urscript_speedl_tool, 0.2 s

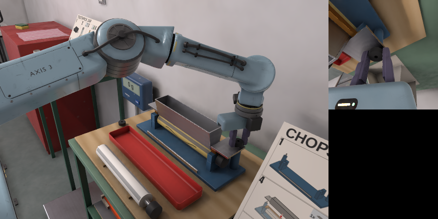R 220 415 570, 0 100 0, 97 0 26, 26. Base. Camera 533, 0 49 87, 100 -1 0

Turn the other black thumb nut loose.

speedl(in_tool([0.024, -0.003, 0.000, 0.00, 0.00, -2.03]), a=5)
rq_move(255)
set_base([0.000, 0.000, 0.00])
